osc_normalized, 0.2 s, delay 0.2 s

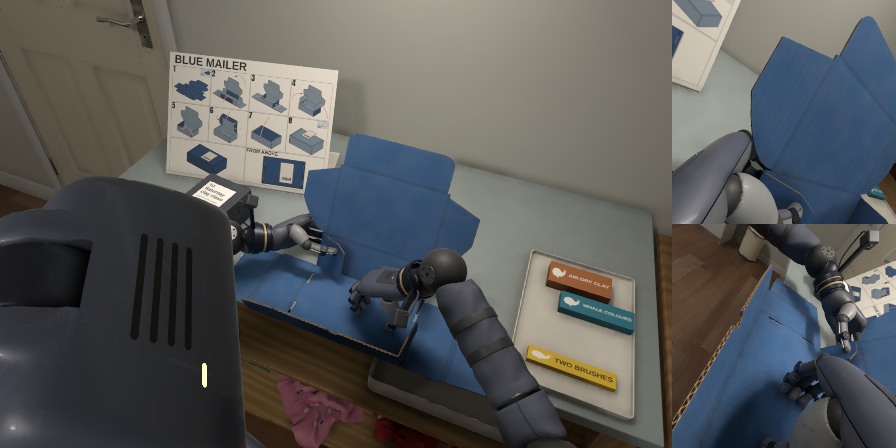R 520 -39 817, 1 0 -100, 21 98 0, 52, tips 15 13 124, 21 80 125, 4 80 125, -12 81 122, -27 83 109. L 629 89 862, 1 -98 -22, -99 -3 10, 28, tips 15 -24 123, 21 -67 125, 4 -68 124, -13 -65 122, -28 -67 110. Base. Camera -27 -184 1601, 67 28 -69, 40 -92 1

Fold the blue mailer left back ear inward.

[0.000, 0.000, 0.000, 0.000, 0.000, 0.000, -0.01, 0.000, 0.000, 0.000, 0.000, 0.000, 0.000, 0.000, 0.000, 0.000, 0.000, 0.000, 0.000, 0.000, 0.000, 0.000, -0.002, -0.009, -0.004, 0.000, 0.000, 0.000, 0.60, -0.001, -0.015, 0.001, 0.000, 0.016, 0.000, 0.000, 0.012, 0.000, 0.000, 0.010, 0.000, -0.001, 0.010, 0.000, 0.000, 0.000, 0.000]
